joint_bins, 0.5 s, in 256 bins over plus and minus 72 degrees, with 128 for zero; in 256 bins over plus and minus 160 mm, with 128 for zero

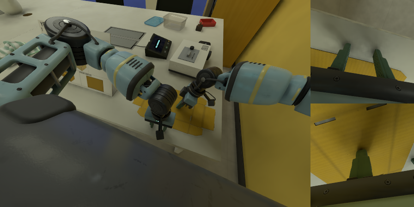R joints 125 12 -115 83 -64 54 147, 499 24 766, -17 31 -93, -99 -7 16, 0. L joints 122 25 -111 123 84 -73 104, 354 80 763, -7 2 -100, -11 99 2, 48. Torso joints 343. Camera 197 28 1229, 49 21 -85, 40 -92 0

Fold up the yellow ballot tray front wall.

127 128 127 128 127 127 129 0 129 131 129 125 130 127 120 113 128
